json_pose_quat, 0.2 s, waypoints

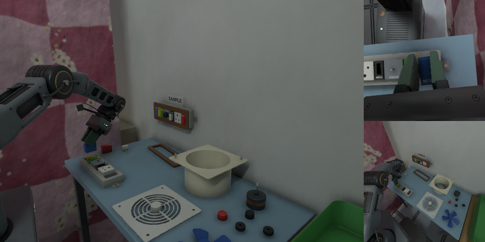R 390 366 904, -67 -13 -73, -19 98 -1, 20. Base. Camera 207 -607 1242, 52 81 -27, 84 -55 -1
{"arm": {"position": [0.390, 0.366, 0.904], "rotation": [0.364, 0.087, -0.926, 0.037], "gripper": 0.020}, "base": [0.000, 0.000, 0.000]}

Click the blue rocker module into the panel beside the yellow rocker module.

{"arm": {"position": [0.389, 0.373, 0.897], "rotation": [0.364, 0.056, -0.929, 0.021], "gripper": 0.000}}
